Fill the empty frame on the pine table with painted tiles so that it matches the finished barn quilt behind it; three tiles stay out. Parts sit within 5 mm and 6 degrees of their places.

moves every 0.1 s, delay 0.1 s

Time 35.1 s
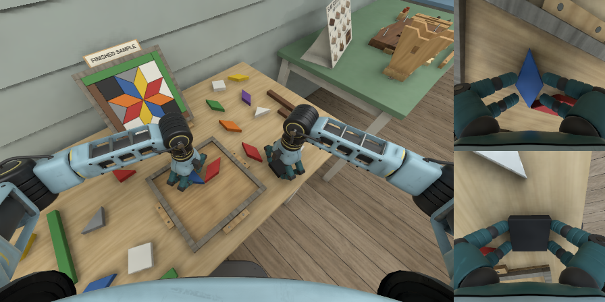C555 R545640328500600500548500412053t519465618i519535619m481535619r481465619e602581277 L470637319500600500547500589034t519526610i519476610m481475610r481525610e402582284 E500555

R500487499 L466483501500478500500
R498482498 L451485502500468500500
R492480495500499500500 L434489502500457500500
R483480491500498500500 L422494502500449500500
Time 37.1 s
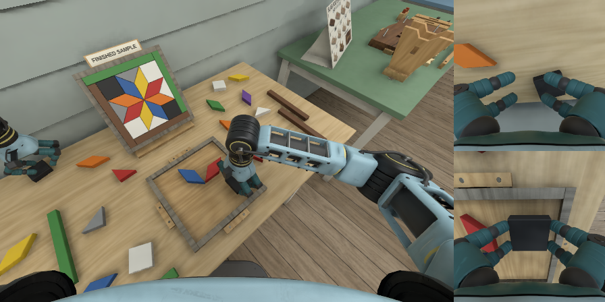C555 R508633312500600500564500423052t519466618i519534619m481534619r481466619e581586288 L351632327501600500423501436036t519526611i519474610m481474611r481526611e376563256 E500555

L475505500500482502500
L485503500500489501500
L493502500
L497501500500498501500
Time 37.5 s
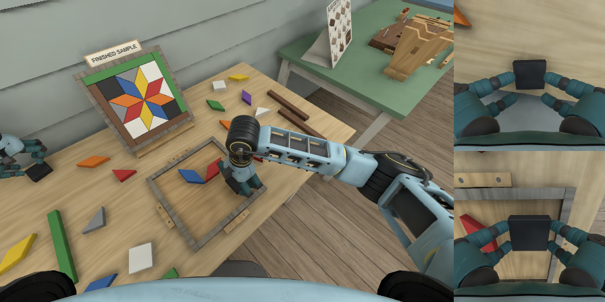C555 R508633311500600500564500423052t519466618i519534619m481534619r481466619e581586288 L342633327501600500439500421036t519526611i519474610m481474611r481526611e378565260 E500555

hold
hold
hold
hold
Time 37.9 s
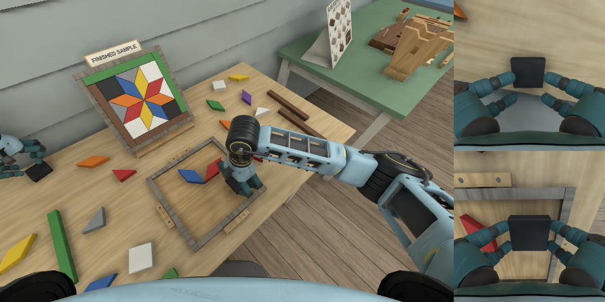C555 R508633311500600500564500423052t519466618i519534619m481534619r481466619e581586288 L341634327500600500439500420036t519526611i519474610m481474611r481526611e378565261 E500555

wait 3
R502500499 L503499499
hold
hold
L502498498
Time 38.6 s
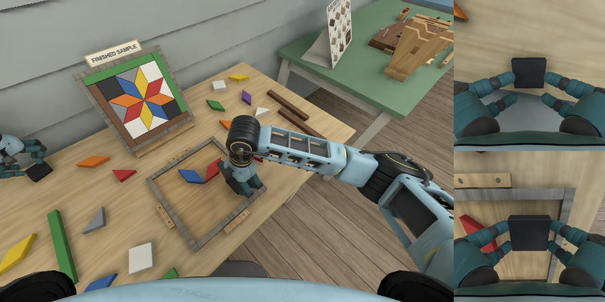C555 R509633311500600500564500423052t519466618i519534619m481534619r481466619e581586288 L342634327500600500439500420036t519526611i519474610m481474611r481526611e378565261 E500555

hold
hold
hold
L501499499t500511510i500487512m500486512r500514512
R500500497500499500500 L501499499501499500500t500514514i500489513m500488513r500512513
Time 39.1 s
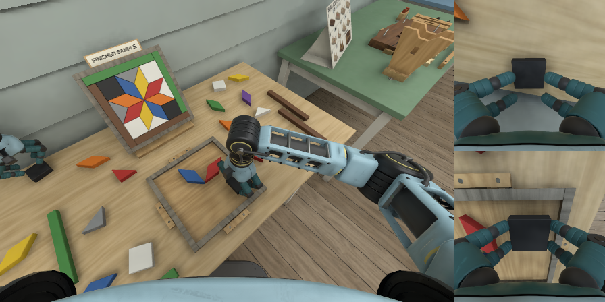C555 R509633311500600500564500423052t519466618i519534619m481534619r481466619e581586288 L342634327500600500439500420042t519529614i519471613m481471613r481529613e378565260 E500555

R499502496 L502499499i500488511m500488511r500512511
R499504496
R500506498 L502500498
R501507499
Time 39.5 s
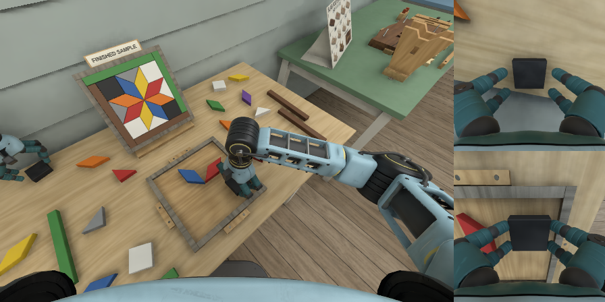C555 R508634311500600500564500423052t519466618i519534619m481534619r481466619e581586288 L342634327500600500440500420065t519540625i519460624m481460624r481540624e377565260 E500555

R501507499 L502500498
R501507499
R501507499
R501507499 L502501499
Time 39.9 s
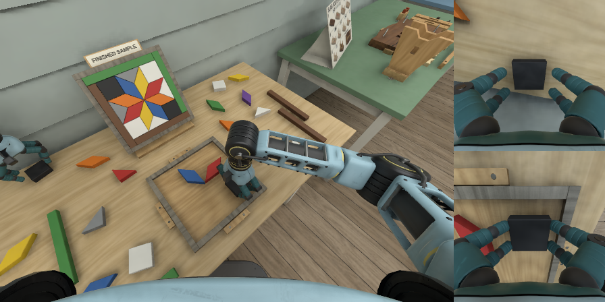C555 R508637311500600500564500423052t519466618i519534619m481534619r481466619e581587288 L342634327500600500440500420065t519540625i519459624m481459624r481541624e377565260 E500555

R501507499 L502503499
R501506499 L502504499
L501505499
L501505499
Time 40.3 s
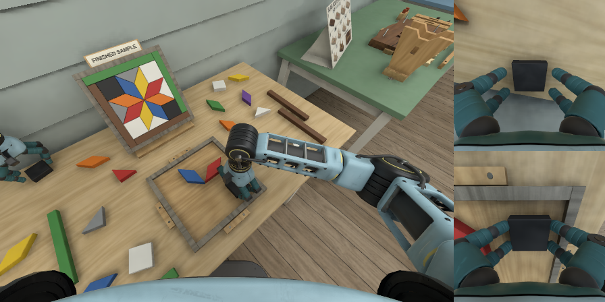C555 R508639311500600500564500423052t519466618i519534619m481534619r481466619e581588287 L343635327500600500440500420065t519540625i519459624m481459624r481541624e377565260 E500555

L501506499
L501506499
L501506499
L501506499
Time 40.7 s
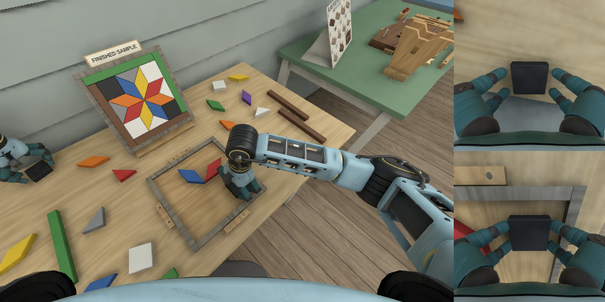C555 R508639311500600500564500423052t519466618i519534619m481534619r481466619e581588287 L342638327500600500440500420065t519540625i519459624m481459624r481541624e378566261 E500555

L501506498
L501505498
hold
L502501499
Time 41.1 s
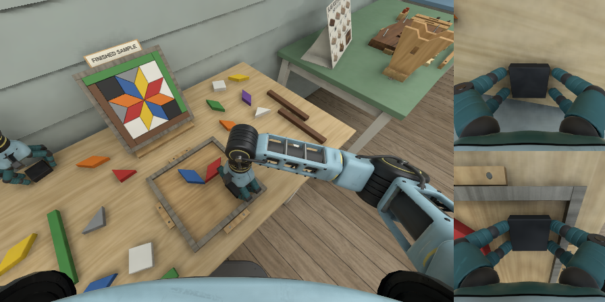C555 R508639311500600500564500423052t519466618i519534619m481534619r481466619e581588287 L342640327500600500440500420065t519540625i519459624m481459624r481541624e378567261 E500555

hold
hold
hold
Rt500506499i500490498m500491498r500509498 L501500499t500498497i500504496m500503496r500497496
R501499499501500500500t500502499i500496499m500496499r500504499 L501501499t500494493i500507493m500506493r500494493
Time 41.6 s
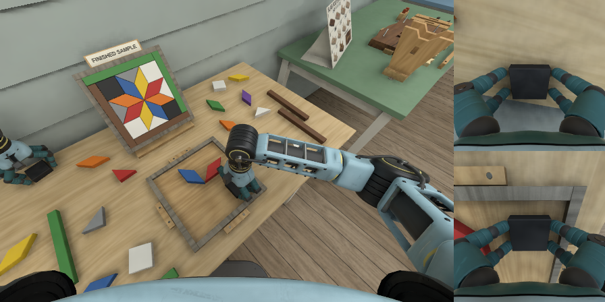C555 R508639311500600500564500423052t519466618i519535619m481534619r481466619e581588287 L343640327500600500440500420063t519540624i519460624m481460624r481540624e378567261 E500555

R501497499t500499501i500501501m500501501r500499501 Lt500494493i500506493m500506493r500494493
R501494499t500498503i500502503m500502503r500498503 Lt500494494i500506494m500506494r500494494
R501488499 L501499498t500501500i500501500m500500501r500500501
R501483500500501500500 L501498498t500498501i500505501m500504501r500496501
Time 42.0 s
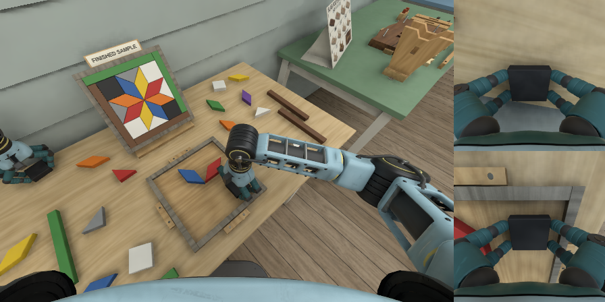C555 R508638311500600500564500423057t519464621i519537622m481537621r481463621e581587287 L343641327500600500440500420054t519535617i519465618m481465618r481535618e379568261 E500555

R502480503500505500500t500499501i500499500 L501495498t500495500i500510499m500510499r500491499
R504481508500512500500i500501499m500501500r500499500 L501491499t500492498i500512497m500513497r500487497
R507486515500522500500t500498500r500498500 L501486499
R511491523500532500500i500502500m500502500 L502482499i500511497m500511497
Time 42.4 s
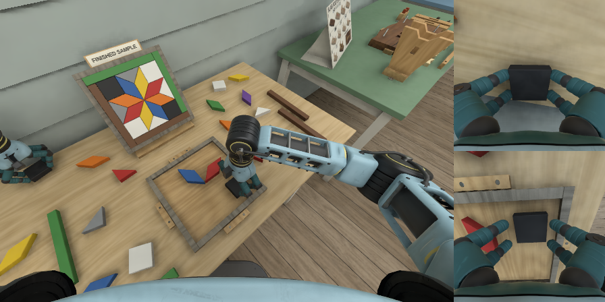C555 R509632313500600500555500417059t519463622i519537621m481537622r481463622e581585288 L343639327500600500440500420052t519535618i519466619m481466619r481535619e378567261 E500555

R515496531500543500500 L505479499500501500500t500493499
R517498536500550500500i500501500 L510479498500504500500
R518499540500555500500 L519483497499508500500
R519500541501557500500 L528489497500512499500
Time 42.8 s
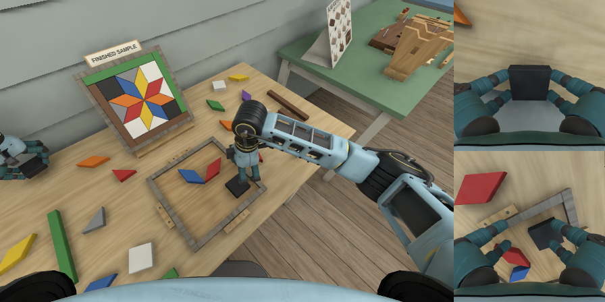C555 R514631324500600499507499400061t519461621i519538622m481538622r481462622e581586288 L345632327499600500437500422052t519534618i519466619m481466619r481535619e376564257 E500555

R519502542501559500500 L540494496500518499500
R519504541501558500500 L551497494500523499500
R517506537501552500500 L563498493500528499500
R515507532501545500500 L572499492499532499500
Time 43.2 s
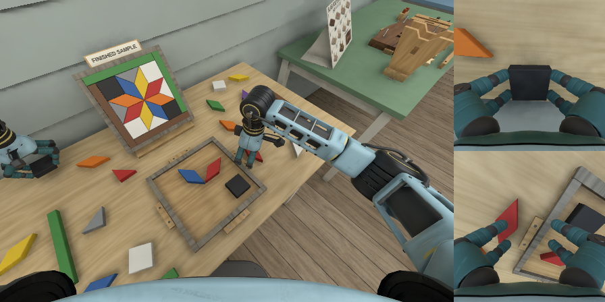C555 R520632337500600499447499416061t519461621i519539622m481539622r481462622e579586289 L359631326499600500421500438052t519534618i519466619m481466619r481535619e374560251 E500555

R512506523501533500500 L581499492499536499500
R508504515502521500500 L587499491499538499500
R505503508502511500500 L590499491500540499500
R502501503501506500500 L592499490500541499500
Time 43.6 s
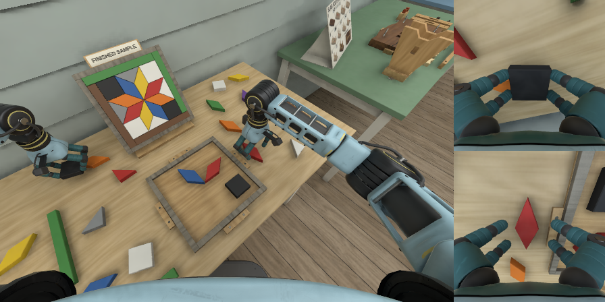C555 R522634344500600500424500435061t519461621i519539622m481539622r481462622e577586290 L385631323499600500403499474052t519534618i519466619m481466619r481534619e373559249 E500555

L592499491500542499500
R501500500 L593500491500542499500
L593500492500541499500
L592499491500541499500e519528536
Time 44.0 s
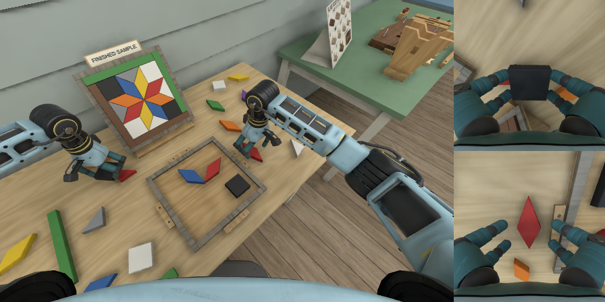C555 R523634344500600500422500437061t519461621i519539622m481539622r481462622e576586290 L414631320499600500402499520052t519534618i519466619m481466619r481534619e376565255 E500555

L592499491500541499500e525529542
L590500491500540499500
L582501492500537499500
L570502493500531500500
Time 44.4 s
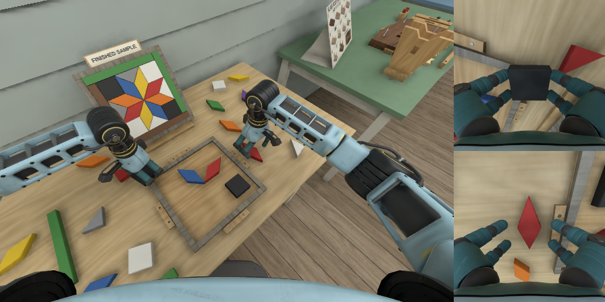C555 R522634344500600500422500437061t519461621i519539622m481539622r481462622e576586290 L443631317500600500420500560052t519534618i519466619m481466619r481534619e384574268 E500555

L551501494500523500500
L533501496500515500500
L518500497500508499500
L509501498500504499500
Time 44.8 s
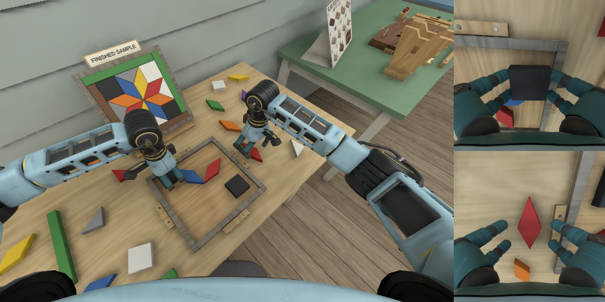C555 R522634344500600500422500437061t519461621i519539622m481539622r481462622e576586290 L456632316499600500435500576052t519534618i519466619m481466619r481534619e391579275 E500555

hold
L502500499
hold
L501500499
hold
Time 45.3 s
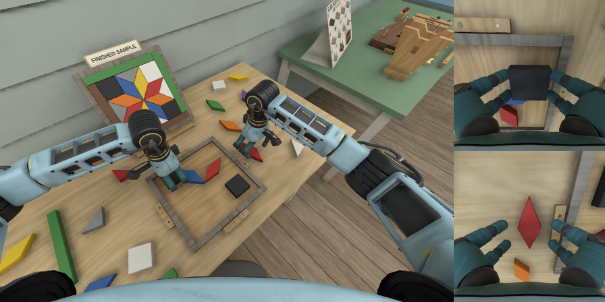C555 R522634344500600500422500437061t519461621i519539622m481539622r481462622e576586290 L457632316500600500436500577052t519534618i519466619m481466619r481534619e392579276 E500555

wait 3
L500500499
hold
hold
R501501499t500513489i500487489m500487489r500512489 L500501499
R501502499r500512488 L500502498500501500500
R501504498t500510490i500490490m500490490r500510490 L500505497
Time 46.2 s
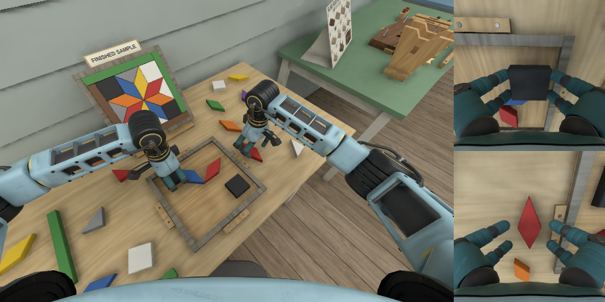C555 R522634344500600500422500437041t519472613i519529615m481529615r481470615e576586290 L457633316500600500436500577052t519534618i519466619m481466619r481534619e392580275 E500555

R501505498t500500499i500500499m500500499r500500499 L500506497
R501506498t500500499i500500499m500500499r500501499 L500507498
R500506499t500502499i500498498m500498498r500503498 L501506499
R500506499t500503498r500502498 L501506500
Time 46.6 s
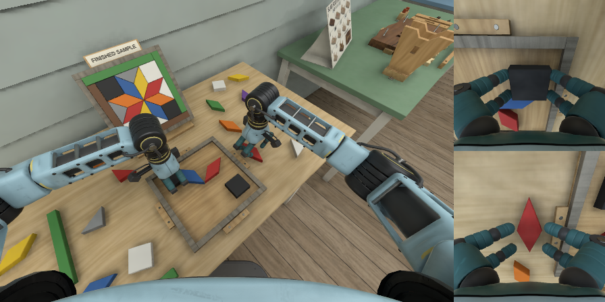C555 R523636344500600500422500437036t519474610i519526611m481527611r481474611e576587289 L457635315500600500436500577052t519534618i519466619m481466619r481534619e392580275 E500555

R500505499i500497498r500503498 L502506500
R501505499t500501499m500498499 L501506500
R501505499m500499499r500501499 L501507500
R501504498 L501507499
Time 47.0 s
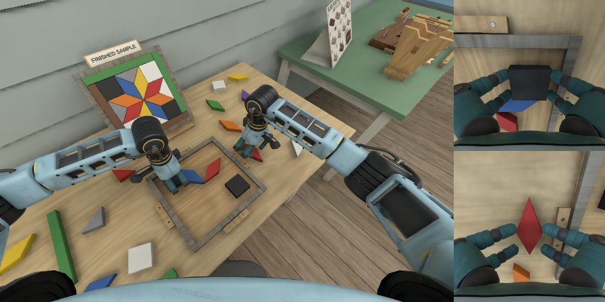C555 R523638344500600500422500437031t519476609i519524609m481524609r481476609e576587289 L457637316500600500436500577052t519534618i519466619m481466619r481534619e392581275 E500555

R500504498 L501506499
R500504499
R500505499
R501505499
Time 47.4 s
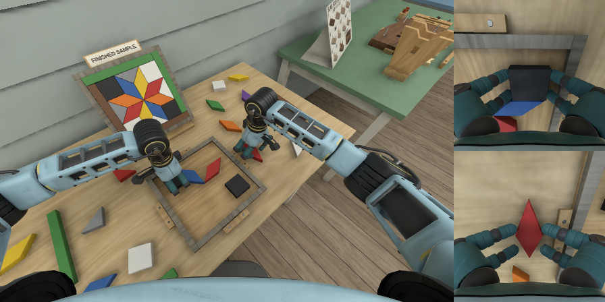C555 R523640344500600500422500437031t519477609i519524609m481524609r481476609e576588289 L457639316500600500436500577052t519534618i519466619m481466619r481534619e392582275 E500555

R501504499
hold
hold
R500500499
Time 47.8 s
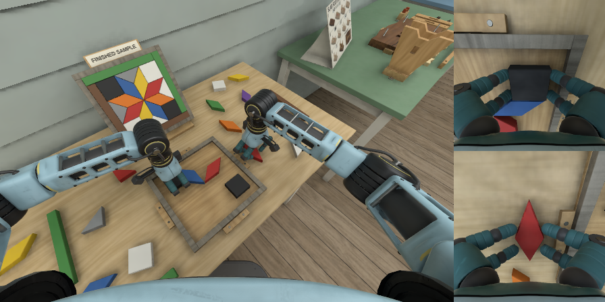C555 R523641344500600500422500437031t519477609i519524609m481524609r481476609e576588288 L457639316500600500436500577052t519534618i519466619m481466619r481534619e392582275 E500555

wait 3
Rt500504500i500495500m500495500r500505500 Lt500495499i500509498m500509498r500490498
Rt500505500 Lt500498499i500503499m500504499r500496499
Ri500495500m500495500r500505500 L500498499t500501501i500499501m500499501r500501501
Rt500505500i500495500m500495500r500505500 L500494499t500502503i500498503m500498503r500502503
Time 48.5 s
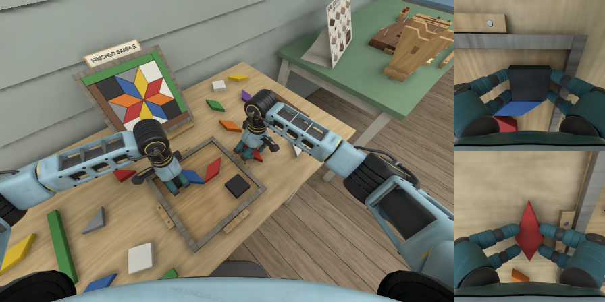C555 R523641344500600500422500437023t519481609i519519609m481520609r481480609e576588288 L457639316500600500436500577054t519535619i519465619m481465619r481535619e392582275 E500555

Rt500505500i500497500m500495500r500505500 L500488499
Rt500500499i500499499m500499499r500501499 L500483499
R501499499t500502498i500496497m500496497r500503497 L494480498500501501500
R501497499t500503497i500494496m500494496r500505496 L486480496500503501500t500501500i500499500m500499500r500501500
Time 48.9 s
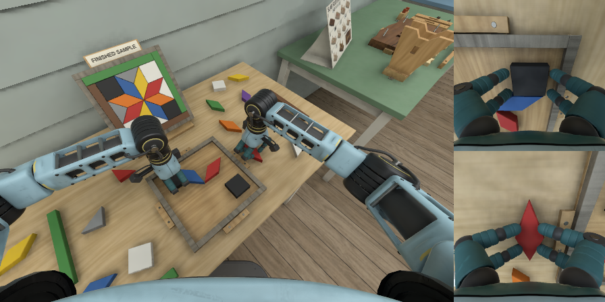C555 R523641344500600500422500437021t519482609i519518609m481519609r481482609e576588289 L457635315500600500436500577057t519537621i519464621m481464622r481537622e392580275 E500555

R501493499t500503498i500495497m500495497r500504497 L472485495500504500500i500498500m500498500
R499489499500499500500r500505497 L459491493500506500500
R495485495500494500500i500494497m500494497r500506497 L444496493500508500500t500501500r500501500
R490482490500487500500t500504498i500493496m500494496r500506496 L434498495500510500500
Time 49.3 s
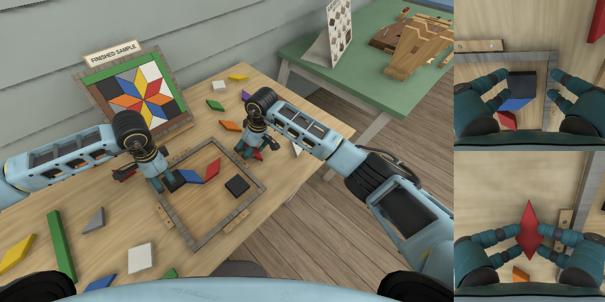C555 R522638344500600500423500436020t519482609i519518609m481518609r481482609e576587289 L445631314500600500441500581059t519538621i519462621m481462622r481538622e384574268 E500555

R482480481500477500500 L429499499500511500500
R474481473500467500500 L428499504500511501500
R465486465500456500500 L430499510500511501500
R459492459500448500500 L431499515500510501500
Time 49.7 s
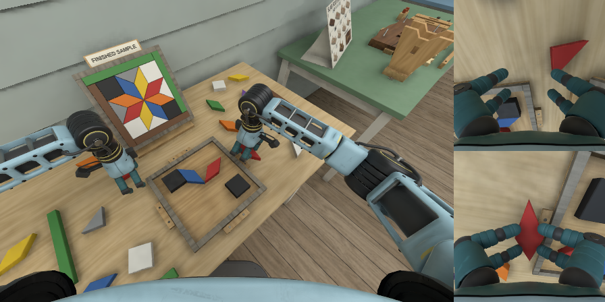C555 R515632337500600501447501415020t519482609i519518609m481518609r481482609e575586290 L423631316500600500452500587060t519538621i519462621m481462622r481538622e376565256 E500555

R455497455500443500500 L432499521500510501500
R453499454499441500500 L433499526500511501500
R452499453499440500500 L435500531501511501500
R452500453499440500500 L440502534501510501500
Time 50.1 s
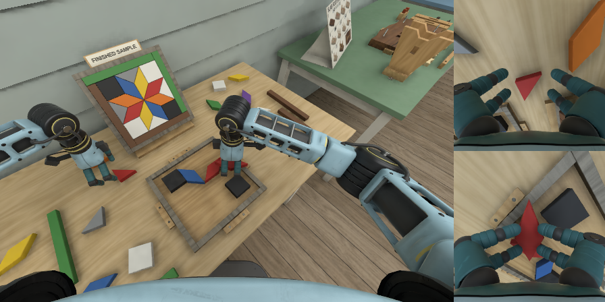C555 R500632323500600501509501400020t519482609i519518609m481518609r481482609e569585292 L401631324501600499462501593060t519538621i519462621m481462622r481538622e374562253 E500555

R453501452499440500500 L449505532501509501500
R454501453500441500500e466498503 L461507528501507501500
R459502457500446500500 L474506521501505501500
R465502464500454501500 L484505514
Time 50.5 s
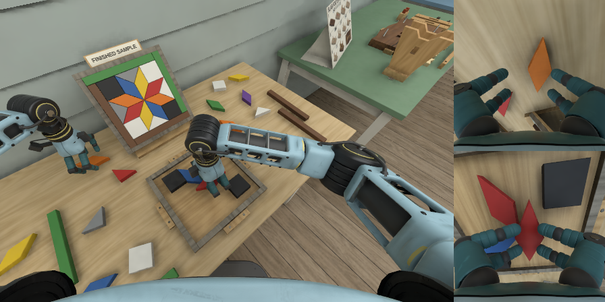C555 R484632308501600501568500427020t519482609i519518609m481518609r481482609e559584294 L387633334501600500471501596060t519538621i519462621m481462622r481538622e377565258 E500555

R475502474499467501500
R484501482499478501500 L498501503501501501500
R491501490
R496500494500494500500
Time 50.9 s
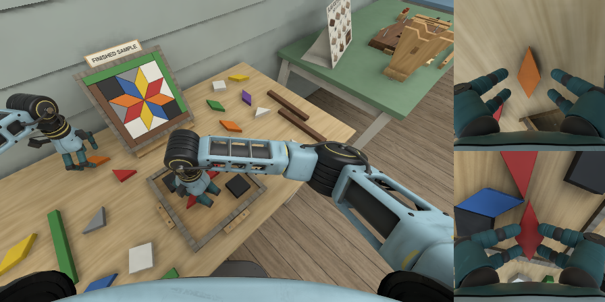C555 R477633302500600500587500451020t519482609i519518609m481518609r481482609e553584294 L384634336500600500472500596060t519538621i519462621m481462622r481538622e378566260 E500555

hold
hold
R501500499
hold
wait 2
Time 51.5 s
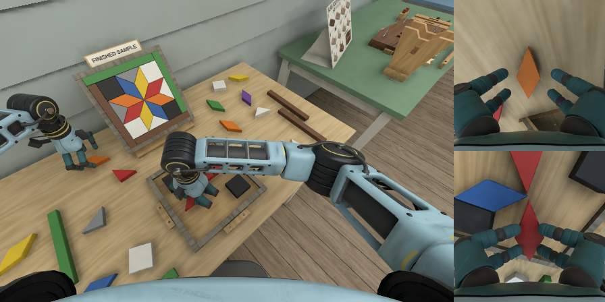C555 R477633301500600500588500453020t519482609i519518609m481518609r481482609e553583294 L384634336500600500472500596060t519538621i519462621m481462622r481538622e378566260 E500555

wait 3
R501501499 L501500499t500487489i500512489m500512489r500488489
R501503500 L501502499
R501505500 L502504499499500500500t500490491i500510490m500510490r500490490
R501505500 L502505499t500500499i500500499m500500499r500500499
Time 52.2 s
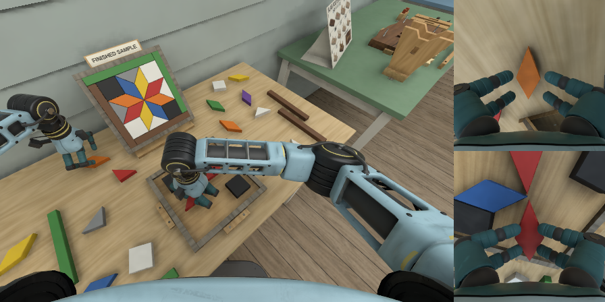C555 R477634301501600500588500453020t519482609i519518609m481518609r481482609e553584294 L384635336500600500472500596036t519526611i519473612m481473612r481527612e378566260 E500555

R501506499 L502505499t500498499i500504498m500504498r500496498
R501506499 L501505498t500498498i500503498m500502498r500498498
R501506499 L501505498t500498498i500502498
R501506500 L501505498t500499499i500501498m500502498r500499498
